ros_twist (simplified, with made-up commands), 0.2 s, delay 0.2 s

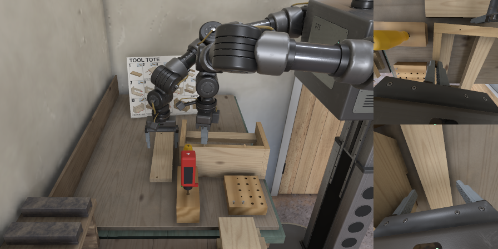R 635 -110 77, -1 0 -100, 100 -2 -1, 98. L 483 13 180, 0 0 -100, -24 -97 0, 6. Base. Camera 585 860 741, -4 -86 -51, -100 4 1

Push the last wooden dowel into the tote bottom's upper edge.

right_twist: {linear: {x: 0.000, y: 0.000, z: 0.000}, angular: {x: 0.00, y: 0.00, z: 0.00}}
right_gripper: {position: 0.098}
left_twist: {linear: {x: 0.000, y: 0.000, z: 0.000}, angular: {x: 0.01, y: 0.03, z: -0.02}}
left_gripper: {position: 0.020}
cmd_vel: {linear: {x: 0.000, y: 0.000}, angular: {z: 0.00}}
